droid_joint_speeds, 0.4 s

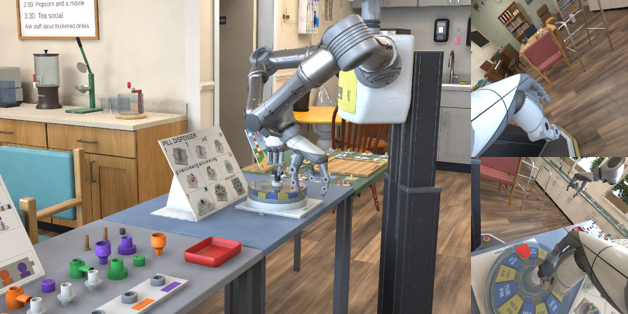R joints 65 69 -102 128 -111 22 169, 327 -148 132, -1 0 -100, 8 100 0, 18, tips 15 26 134, 19 73 136, 7 48 68, -11 47 60. L joints 77 82 -107 119 -85 89 19, 326 399 203, -1 0 -100, 87 -50 -1, 35, tips 13 -15 134, 16 -86 135, 7 -47 80, -11 -43 71. Torso joints 821. Base. Camera 659 1919 600, -8 -98 -20, -100 8 0

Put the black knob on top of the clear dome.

[-0.10, 0.01, 0.11, 0.00, 0.04, 0.06, -0.07, 0.81, -0.013, -0.053, 0.013, -0.001, 0.058, 0.018, 0.000, 0.000, 0.000, 0.000, 0.000, 0.000, -0.01, 0.00, 0.00, -0.01, 0.00, -0.01, 0.00, 0.66, 0.000, 0.000, 0.000, 0.000, 0.000, 0.000, 0.000, 0.000, 0.000, 0.000, 0.000, 0.000, 0.002, 0.000, 0.000, 0.000]
